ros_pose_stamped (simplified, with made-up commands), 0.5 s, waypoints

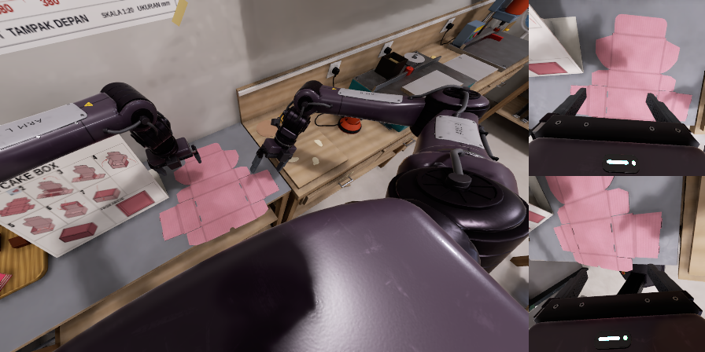R 426 -208 162, -5 50 -87, -7 -87 -49, 110. L 550 60 206, 21 0 -98, -4 -100 0, 110. Base. Head -28 59. Camera 116 -33 718, 45 -24 -86, -47 -88 0
right_pose: {position: {x: 0.4264, y: -0.2082, z: 0.1624}, orientation: {x: -0.966, y: 0.030, z: 0.031, w: 0.255}}
right_gripper: {position: 0.1100}
left_pose: {position: {x: 0.5499, y: 0.0599, z: 0.2060}, orientation: {x: 0.994, y: -0.020, z: 0.104, w: 0.000}}
left_gripper: {position: 0.1100}
base: {forward: 0.0000, left: 0.0000, turn_left: 0.000}
head: {pan: -0.486, tilt: 1.038}

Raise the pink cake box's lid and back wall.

right_pose: {position: {x: 0.4782, y: -0.1578, z: 0.1706}, orientation: {x: -0.989, y: 0.017, z: -0.003, w: 0.146}}
left_pose: {position: {x: 0.5496, y: 0.0595, z: 0.2065}, orientation: {x: 0.994, y: -0.020, z: 0.104, w: 0.000}}
base: {forward: 0.0000, left: -0.0001, turn_left: 0.000}
